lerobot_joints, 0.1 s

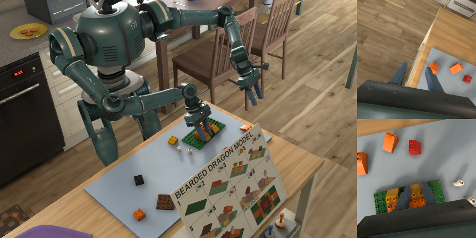R joints 63 -6 -86 74 -142 78 67, 484 140 37, 43 11 -90, 26 -97 0, 30. L joints 74 70 -82 104 -120 68 59, 517 392 124, 43 14 -89, 33 -94 1, 47. Torso joints 441. Base. Camera 1428 -639 1088, -65 44 -62, 59 81 -4
{"right_j1.pos": 63.2, "right_j2.pos": -6.4, "right_j3.pos": -86.2, "right_j4.pos": 73.6, "right_j5.pos": -141.6, "right_j6.pos": 78.0, "right_j7.pos": 67.3, "right_grip.pos": 28, "left_j1.pos": 73.6, "left_j2.pos": 70.0, "left_j3.pos": -82.2, "left_j4.pos": 104.2, "left_j5.pos": -119.9, "left_j6.pos": 68.4, "left_j7.pos": 59.2, "left_grip.pos": 43, "t1.pos": 440.5, "forward.pos": 0.0, "left.pos": 0.0, "turn_left.pos": 0.0}

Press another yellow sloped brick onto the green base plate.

{"right_j1.pos": 63.0, "right_j2.pos": -6.4, "right_j3.pos": -86.4, "right_j4.pos": 73.5, "right_j5.pos": -141.7, "right_j6.pos": 77.8, "right_j7.pos": 67.4, "right_grip.pos": 41, "left_j1.pos": 73.6, "left_j2.pos": 70.0, "left_j3.pos": -82.2, "left_j4.pos": 104.2, "left_j5.pos": -120.0, "left_j6.pos": 68.4, "left_j7.pos": 59.2, "left_grip.pos": 43, "t1.pos": 440.5, "forward.pos": 0.0, "left.pos": 0.0, "turn_left.pos": 0.0}
